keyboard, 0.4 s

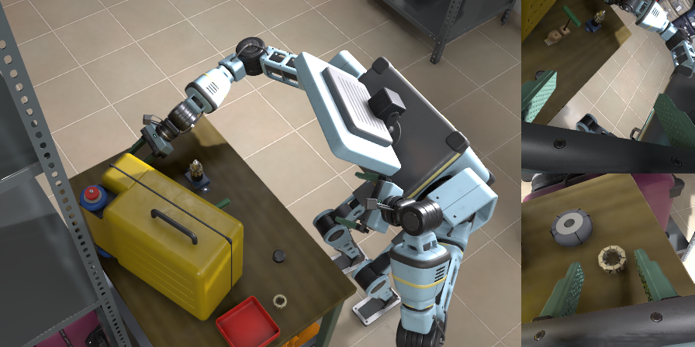R -338 1581 1162, -72 54 -43, -51 1 86, 57. L 267 1254 821, -60 55 58, 40 -42 81, 110. Base. Camera 1630, 3 82 58, 100 -4 0

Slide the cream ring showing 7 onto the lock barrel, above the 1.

R> a1 f1
